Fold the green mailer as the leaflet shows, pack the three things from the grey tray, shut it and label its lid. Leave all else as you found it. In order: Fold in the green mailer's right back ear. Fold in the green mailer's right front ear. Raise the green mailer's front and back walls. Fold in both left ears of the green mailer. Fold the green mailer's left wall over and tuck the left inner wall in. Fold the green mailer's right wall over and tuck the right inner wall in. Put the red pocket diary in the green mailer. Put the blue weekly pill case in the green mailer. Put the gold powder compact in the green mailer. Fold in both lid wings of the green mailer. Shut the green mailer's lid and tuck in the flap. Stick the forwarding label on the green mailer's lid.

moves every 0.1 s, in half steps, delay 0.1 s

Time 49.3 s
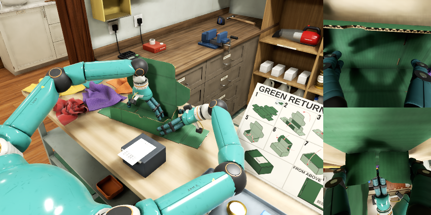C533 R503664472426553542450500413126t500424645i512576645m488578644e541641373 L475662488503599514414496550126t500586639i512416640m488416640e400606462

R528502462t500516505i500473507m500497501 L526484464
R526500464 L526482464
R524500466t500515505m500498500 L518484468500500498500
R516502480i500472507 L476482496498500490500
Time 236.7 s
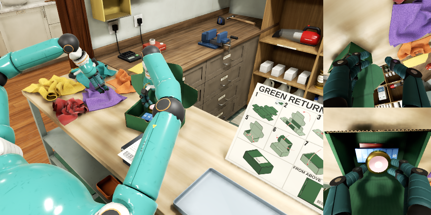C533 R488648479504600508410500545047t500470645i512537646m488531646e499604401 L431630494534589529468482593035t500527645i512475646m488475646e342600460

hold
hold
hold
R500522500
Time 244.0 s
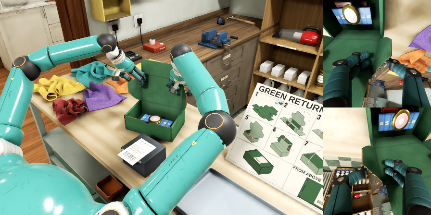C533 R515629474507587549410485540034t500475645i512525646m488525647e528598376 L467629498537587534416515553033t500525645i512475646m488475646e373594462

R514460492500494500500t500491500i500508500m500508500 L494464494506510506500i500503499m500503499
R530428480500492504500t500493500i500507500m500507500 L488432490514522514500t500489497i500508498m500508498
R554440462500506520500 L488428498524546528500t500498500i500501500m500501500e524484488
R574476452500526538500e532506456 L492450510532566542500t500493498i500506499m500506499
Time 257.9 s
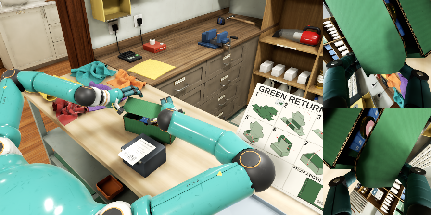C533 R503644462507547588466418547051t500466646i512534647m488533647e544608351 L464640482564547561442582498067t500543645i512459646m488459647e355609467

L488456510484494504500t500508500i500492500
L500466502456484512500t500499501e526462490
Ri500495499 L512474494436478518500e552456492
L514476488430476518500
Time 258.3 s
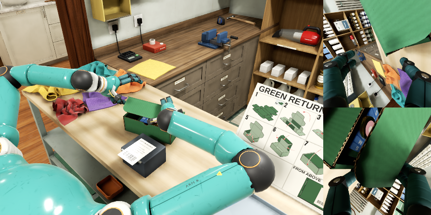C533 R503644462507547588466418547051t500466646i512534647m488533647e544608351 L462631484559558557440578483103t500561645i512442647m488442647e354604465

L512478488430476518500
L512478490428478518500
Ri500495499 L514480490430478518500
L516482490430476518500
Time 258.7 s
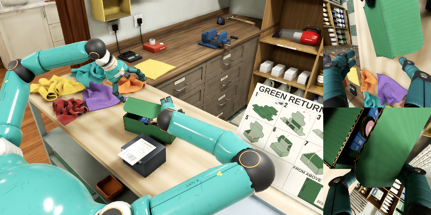C533 R503644462507547588466418547051t500466646i512534646m488533647e544608351 L464626480541587526438548438101t500560646i512442647m488442647e369598464

L522486488430476518500
Ri500494500 L530492486430476518500
L544508478444480514500e596512484
L560528470468488508500e576514484
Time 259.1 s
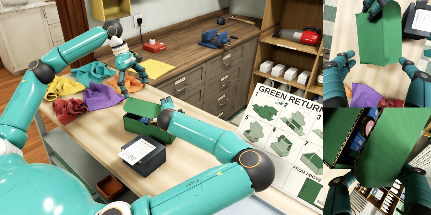C533 R503644462507547588466418547051t500466646i512533646m488533647e544607351 L469624476527595483447500415101t500560646i512442647m488442647e389599463

Ri500494499 L552532474488496504500
L528518488
hold
hold
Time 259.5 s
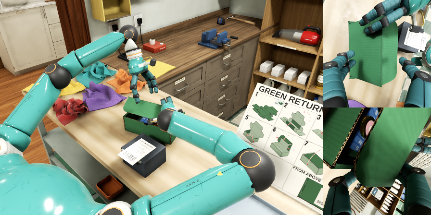C533 R503644462507547588466418547050t500466646i512533647m488533647e544607351 L479629471524592470452484414101t500560646i512442647m488442647e400602460

hold
Rt500502500
L500502500t500498500m500501500
Ri500495499 L498514498i500501500
L498528496502498498500
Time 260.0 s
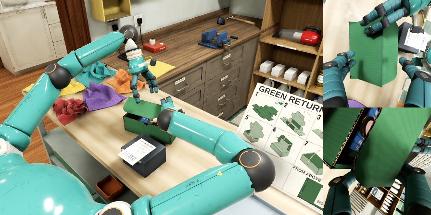C533 R503644462507547588466418547050t500466646i512533647m488533647e544607351 L479629471524592470452485414101t500560646i512442647m488442647e400602460

L498534494
L498532494502498498500
Rt500501499 L500532492
R504496500 L500530494502498498500
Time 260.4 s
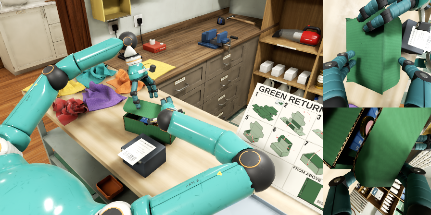C533 R503644462507547588466418547050t500466646i512533647m488533647e544607351 L478635470526592472453487413099t500558646i512442647m488442646e396604463

R524468500498496498500 L500520496
R544444500494490496500t500502500
R546460514488480492500i500501500e492470476
R540492532482470488500t500500501i500504501
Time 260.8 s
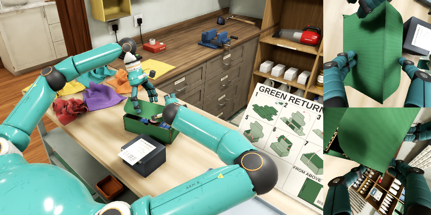C533 R508638462505549587464420547047t500467645i512529646m488533647e544605347 L478639469527593473454488412099t500558646i512442647m488442646e393606465

R536506542480466488500
R536510544480462486500t500499500
R534512546478460486500t500499500e496528560
R534516548476458486500i500501500e492542578
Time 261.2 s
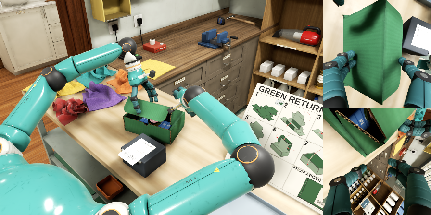C533 R516638469490561579446430547049t500467646i512532647m488533647e542603351 L478639469527592473454488412099t500559646i512442647m488442646e393606465

R532522550476458486500
R526528550480460486500
R518534550482464486500
R506546546484470488500 Lt500500499
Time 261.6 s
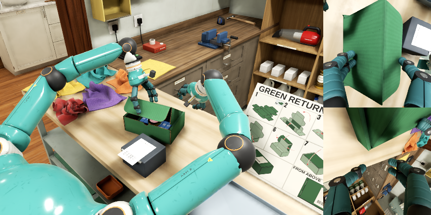C533 R523643479474575561426444538050t500466646i512533647m488533647e538611370 L478639469527593473454488412099t500559646i512442647m488442646e393606465

R482564538490484492500
R470570522
R474548502e508510496
R484524492
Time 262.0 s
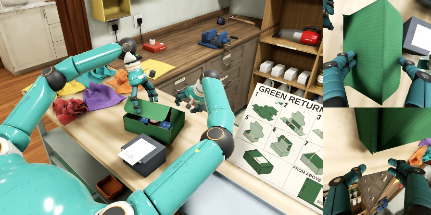C533 R520656487471581551419451531050t500466646i512533647m488533647e531617383 L478639469527592473454488412100t500559645i512442647m488442646e393606465

R492506494502500500500 Lt500499501
hold
Lt500500501m500501500
hold
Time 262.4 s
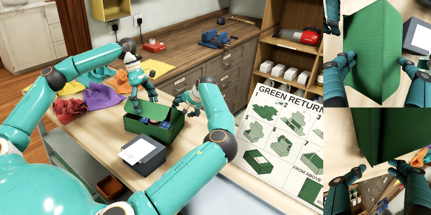C533 R517659485471581551419451531050t500466646i512533647m488533647e533617381 L478639469527592473454488412099t500558645i512442647m488442646e393606465

hold
hold
L498502500t500499500
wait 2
R498502498 L500504502506500498500i500502500
R494502496 L500508502512498494500i500511500e478488502
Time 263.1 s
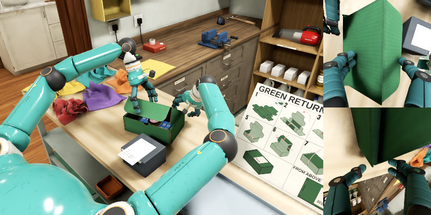C533 R517659485471581551419451531050t500466646i512533647m488533647e533617381 L478639469527592473454488412099t500559646i512442647m488442646e393606465

R494502496 L502510504516498492500i500512500e476492504
R494502496 L504508508518498492500t500501500i500512500e478496504
L506510510516496492500i500512500e482498504
L506508510514496492500t500494501i500503500m500505501
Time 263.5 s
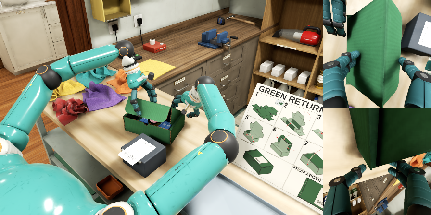C533 R516659485471581551419451531050t500466646i512533647m488533647e533617380 L478641470531593483454499411094t500559646i512454647m488443646e389605465

L506506510514498492500t500492501m500506501
L506504510512498494500t500490501i500501500m500507501
L506502510510498494500t500492500m500506500
L506502510510498494500t500493500i500503500
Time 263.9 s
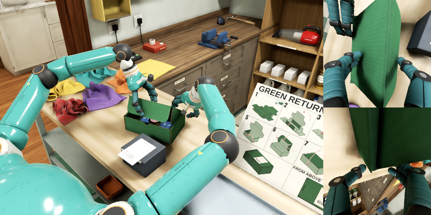C533 R516659485471581551419451531050t500466646i512533647m488533647e533617380 L480642472536593493456510411085t500555646i512458647m488448647e386605466

L506502508508498496500t500494500i500503500m500504500
L506502508t500494500i500504500m500504500
Lt500493500i500504500m500504500
Lt500493500i500504500m500504500
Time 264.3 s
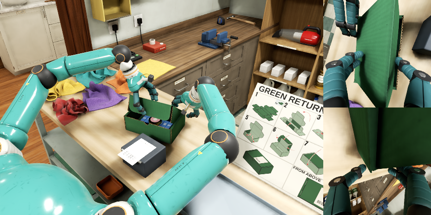C533 R516659485471581551419451531050t500466646i512533647m488533647e533617380 L481642474539592498458516411076t500550646i512462647m488453647e385605466

L500500500502500498500t500493500i500504500m500504500
Li500504499m500504499
Lt500494499i500504499m500504499
Lt500494499i500504499m500504499
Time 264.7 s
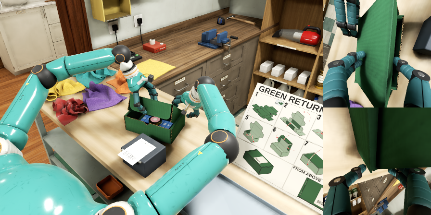C533 R516659485471581551419451531050t500466646i512533647m488533647e533617380 L481642474540592499458517411066t500545646i512466646m488458647e385605466

Lt500493500i500504500m500504500
Ri500501499 Lt500494500i500505500m500504500
Lt500494500i500505500m500504500
Lt500494500i500506500m500504500
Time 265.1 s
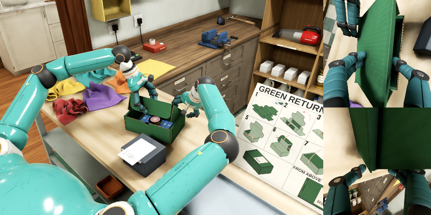C533 R516659485471581551419451531050t500466646i512533647m488533647e533617380 L481642474540592499458517411060t500542645i512468646m488461646e385605466

Ri500501500 L500502500m500504500
hold
L500504500498500502500
Ri500501501 L498514500494502504500
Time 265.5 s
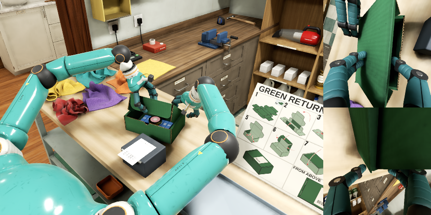C533 R516659485471581551419451531050t500466646i512533646m488533647e533617380 L481642474540592499458518411057t500540646i512469647m488462646e385605466

L496528498490506506500
L492534490498502502500
L490532484510498496500t500496499i500502500m500502500
L490526488t500497499i500501500m500502500
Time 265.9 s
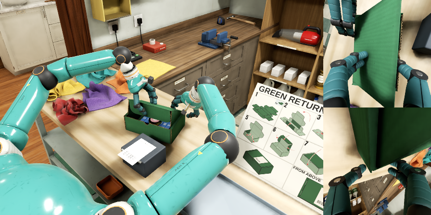C533 R516659485471581551419451531051t500466646i512534647m488533647e533617380 L480645473539592497456516411057t500540646i512471646m488462646e384606467

Ri500499500 L494516494t500498499m500503500
Lt500495500i500505499m500506500
Li500506499m500507500
hold
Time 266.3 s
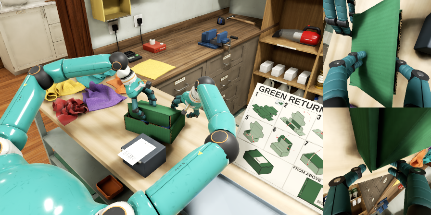C533 R516659485471581551419451531050t500466646i512534647m488533647e533617380 L480647472542591502457521412062t500541645i512467647m488458646e381606467

Lt500494499
hold
L496508500494500504500t500496499i500505499m500506500
L494502494484502510500t500502500i500496500m500500501
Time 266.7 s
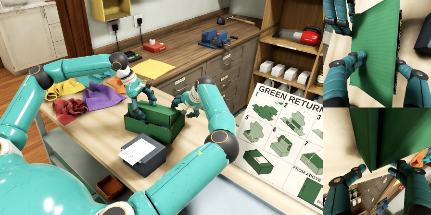C533 R516659485471581551419451531050t500466646i512533647m488533647e533617380 L480647472542591502457521412061t500540645i512467647m488458646e381606467

L492498490476504514500t500510500i500485500m500493500e524500496
L492496488472504516500t500512500i500482500m500492500e528498494
R512482498 L494494488472504516500t500510500i500485500m500495500
R534446494500502500500 L494492488474504514500t500505500
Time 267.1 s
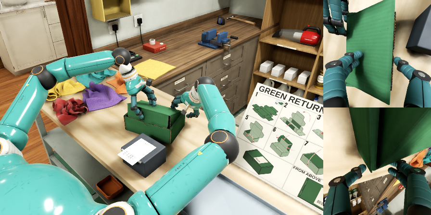C533 R516659485471581551419451531050t500466646i512533647m488533647e533617380 L478645470535593489454507412080t500549646i512455647m488448646e385606467

R550418482500502496500 L494500486478504512500t500501500i500497500
R548416462502496488500 L492514482m500505501
R534426438504488478500e520456442 L492528482m500509502
R516450412506480466500e534456412 L494534484m500511502
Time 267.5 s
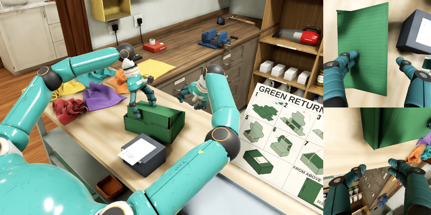C533 R525645480474582552417454531050t500466646i512533647m488533647e534612377 L477645467528593476452492413092t500553646i512448647m488440645e389607466

R502464396506474458500e536462398 L496532490m500511502
R496472392506472456500e532474396 L498524494m500511501
R496472394506472456500e524480400 L498522496m500510501
R496472392506472456500 L498526498m500511501
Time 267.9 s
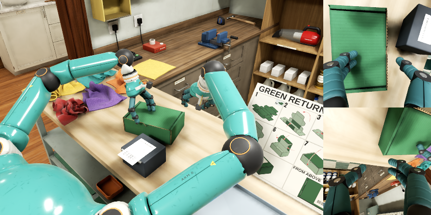C533 R527636460489584553403479513050t500466646i512533647m488533647e541604357 L476649465528593477452493413090t500553646i512448647m488444646e387609467

R498478412504478464500 L498526498m500512502
R498490456502488482500 Lm500512502
Lm500513502
Lm500514502
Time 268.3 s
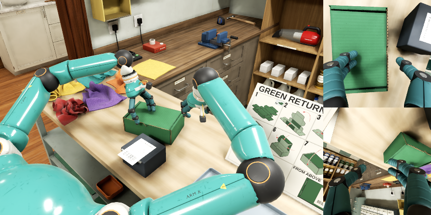C533 R526631442502583556400504498050t500466646i512533647m488533647e544603340 L476649465529593478452495413090t500553646i512448647m488444645e386609467

hold
L498524496m500514503
Lm500515503
R502500504
Lm500516503
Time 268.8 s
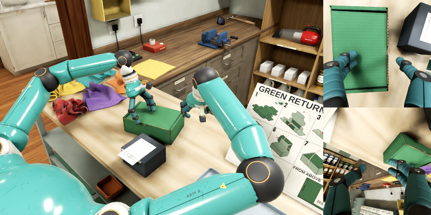C533 R526631442501583555400503497050t500466646i512533647m488533647e544603341 L476649466530593479452495413090t500553646i512448647m488445646e386609467

Lm500516502
Lm500516502
Lm500517502
R496500502500500498500t500504500i500496500m500497500 L498524496t500498500i500502499m500513501
R460498506500496490500t500512500i500488500m500488500 L498508496t500489500i500510500m500515501
R416496512498494478500t500512500i500488500m500488500 L498488494i500511500m500513500
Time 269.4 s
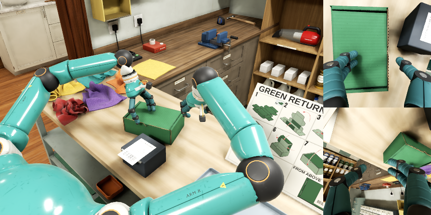C533 R525631443502583555400504497047t500468646i512531647m488532647e544602341 L476649466529593479452495413087t500552646i512449647m488446646e386609467

R392496514498492472500t500507499i500495499m500495499 L498470494t500491500i500512500m500513500
R388496514498490472500t500502500i500497500m500498500 L494456500496502502500i500512500m500512500
R392498518500478468500t500506498i500495499m500496499 L468464516510514504500t500497500i500512500m500512500
R396502526500466462500t500514495i500489497m500489497 L436478536524530508500t500496500i500512500m500512500e468478498
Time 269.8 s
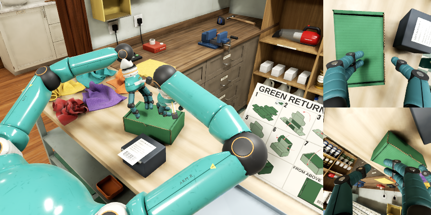C533 R503630446515582555404524489028t500477645i512522647m488523646e538596352 L474642465526593476450492414061t500541646i512464647m488463647e388607466

R400508534498450454500t500501500i500499500m500499500 L418484546530540510500t500489500i500512500m500512500e452478498
R402510540498436450500t500495502m500502501 L414484546532542510500t500488500i500513500m500512500
R408512542500430448500m500504502e462510572 L414488546534542510500t500488500i500513500m500512500
R410512544500430448500 L416486544534540508500t500488500i500508500m500512500
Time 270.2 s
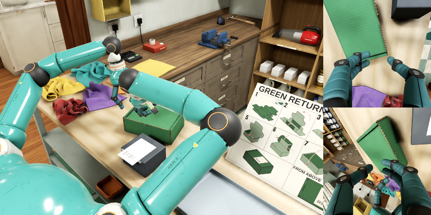C533 R481631454519577561429554454022t500480645i512519646m488520646e528591368 L457639476516598492427506431036t500531646i512478647m488477647e379603466

R410514544498430448500 L414488546534540510500t500487500i500506500m500506500
R412512542498432450500 L412488546534542510500t500493500i500502500m500501500
R442508526500454468500 L414486544532542510500t500493498i500508498m500506498e426500492
R480504510502482488500 L416488544532540510500t500497500i500502500m500502500e422498486
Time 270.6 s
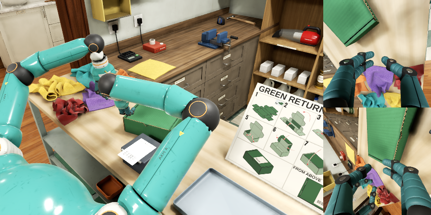C533 R462634463514572568483570431025t500478645i512520646m488521647e518592382 L438636486511598513410515460016t500518646i512485647m488485647e364602466

R500500500 L416488544534540510500t500495498i500504498m500504498
L414488544534542510500t500489496i500508497m500508497
L412488544532540510500t500499500i500499500m500500501
L414488546532540508500t500498500i500501500m500502500
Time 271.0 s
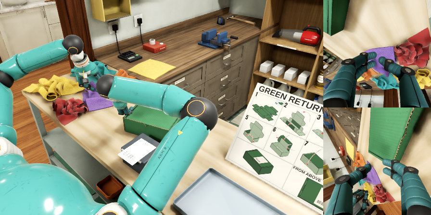C533 R462634463513570570487571431025t500478645i512520646m488521647e517593383 L420633496512593534401515493001t500510643i512492645m488491644e346603463

L414488546534542508500t500505503i500494502m500495502
L416490542532540510500m500497501
L444494528522526506500
L480498510
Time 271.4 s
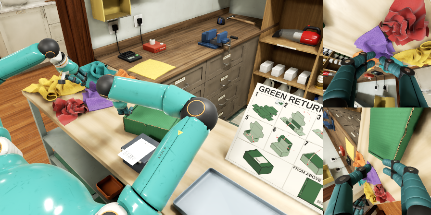C533 R462634463513570570487571431025t500478645i512520646m488521647e517593383 L401630506519584551403507524009t500514645i512488646m488488646e326609455

hold
hold
hold
hold
hold
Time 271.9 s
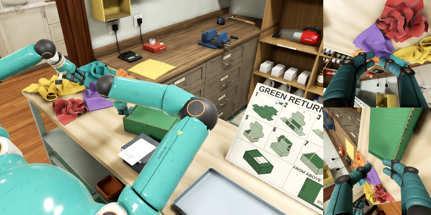C533 R462634464513571570487571431025t500478645i512520646m488521647e517593383 L401630507520583552404507526010t500514646i512487646m488488647e323610453

R498500498
hold
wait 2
B498501497
B492504488
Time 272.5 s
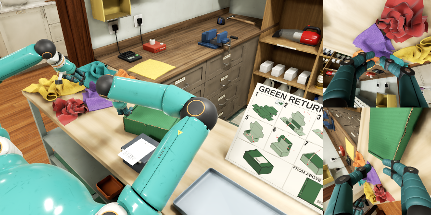C533 R461634463513571570487571431025t500478645i512520646m488521647e517593383 L401630507520583552404507526010t500514646i512487646m488488647e323610453

B483510475
B474516460
L494498498500500500500 B467521448
B461525439
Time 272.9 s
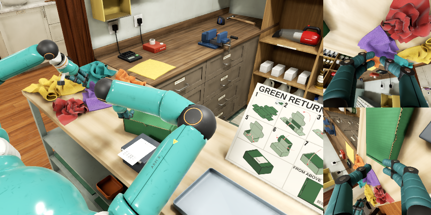C533 R464634456518571569482571432025t500478645i512520646m488521647e513593371 L406630503523583550406506533010t500514646i512487646m488488647e325610455

B456529431
B454531427
L498500500 B453532425
B455531427
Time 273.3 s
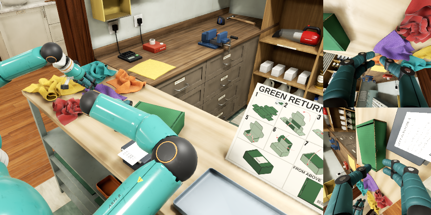C533 R465634433531570564469571437025t500478645i512520646m488521647e497593341 L418630492532583545414506551010t500514646i512487646m488488647e330610461

B458528432
B463524441
B469520450
B476515462
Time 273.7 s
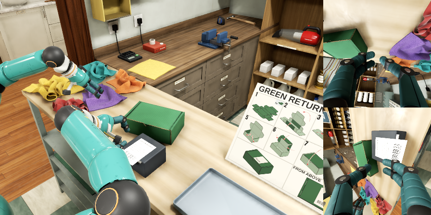C533 R462633411543570556457571445025t500478645i512520646m488521647e475593314 L428630478541583537426506567010t500514646i512487646m488488647e335610465

B485510476
B494504490
hold
hold
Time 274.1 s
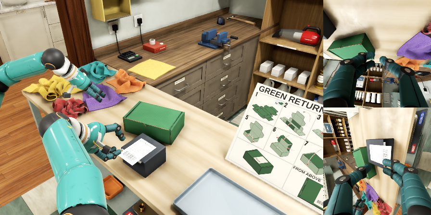C533 R460633403548570553452571448025t500478645i512520646m488521647e465593305 L431630472544583534432506573010t500514646i512487646m488488647e338610467

hold
hold
hold
hold
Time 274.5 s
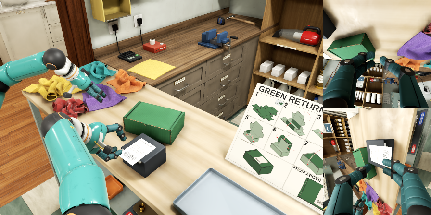C533 R460634403548571553452571448025t500478645i512520646m488521647e466593305 L432630472544583534432506573010t500514646i512487646m488488647e338610467

R492528494516500484500
R484556490532500470500
R480570490538500464500
R484568494538498466500
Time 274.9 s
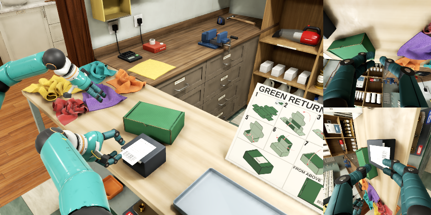C533 R459639402555559560461581457025t500478645i512520646m488521647e467595305 L432630472544583534432506573010t500514646i512487646m488488647e338610467

R492568502534498470500
R502560510528500478500
R510538516516500488500
R516512520506500494500
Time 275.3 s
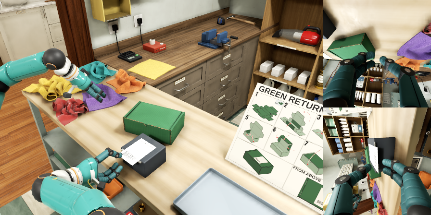C533 R457653402564530571480596478025t500478645i512520646m488521647e470607314 L432630472544583534432506573010t500514646i512487646m488488647e338610467

R518500522
R518500522
R520500522
R518500520
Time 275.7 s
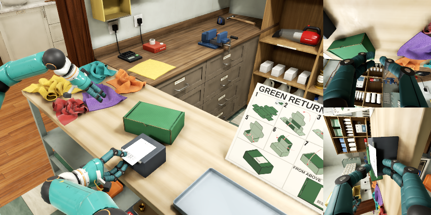C533 R461654407565526571483597481025t500478645i512520646m488521647e471610315 L432630472544583534432506573010t500514646i512487646m488488647e338610467

R510500512
hold
hold
Rt500504500i500496500m500495500
Rt500505500i500495500
